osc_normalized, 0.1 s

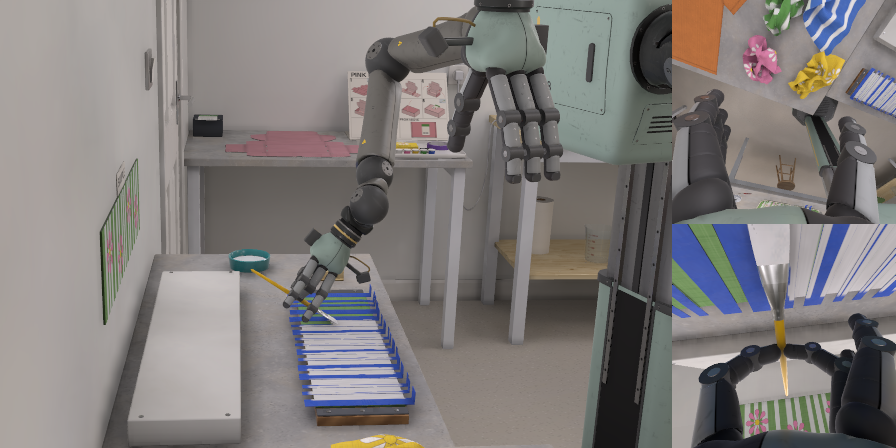R 459 -365 76, 62 -11 -78, 26 96 7, 2, tips 0 -12 129, 23 78 145, 0 7 130, -23 77 145. L 548 423 528, 0 0 -100, 0 -100 0, 126, tips 0 76 145, 23 -74 147, 0 -74 147, -23 -74 147. Base. Camera 1093 1246 720, -39 -88 -27, -92 40 3

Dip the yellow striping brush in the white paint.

[0.084, -0.025, 0.000, 0.000, 0.000, 0.000, 1.00, 0.000, 0.000, 0.000, 0.000, 0.000, 0.000, 0.000, 0.000, 0.000, 0.000, 0.000, 0.000, 0.000, 0.000, 0.000, 0.000, 0.000, 0.000, -1.00, 0.000, 0.000, 0.000, 0.000, 0.000, 0.000, 0.000, 0.000, 0.000, 0.000, 0.000, 0.000, 0.000, 0.000, 0.000]
